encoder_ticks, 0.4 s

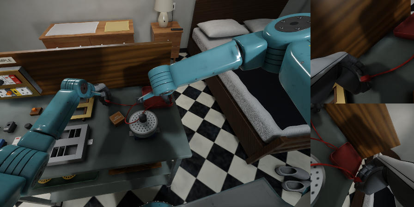R joints 99 29 -114 109 50 -87 95, 496 -173 114, -6 -27 -96, 98 -20 0, 11, tips 16 33 124, 24 59 125, 7 59 125. L joints 53 6 -34 53 30 -55 12, 648 98 16, -4 -15 -99, -98 22 0, 29, tips 15 -25 124, 24 -68 125, 7 -70 125. Torso joints 353. Base. Camera 127 -20 555, 62 -16 -77, -26 -97 0
3178,2375,755,3289,2613,1062,3127,11,16,33,124,24,59,125,7,59,125,2652,2121,1658,2649,2392,1421,2188,29,15,-25,124,24,-68,125,7,-70,125,353,0,0,2048

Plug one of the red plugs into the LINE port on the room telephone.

3178,2375,755,3289,2613,1062,3127,0,18,54,117,22,49,122,5,49,121,2652,2113,1611,2693,2283,1378,2249,29,15,-25,124,24,-68,125,7,-70,125,353,0,0,2048
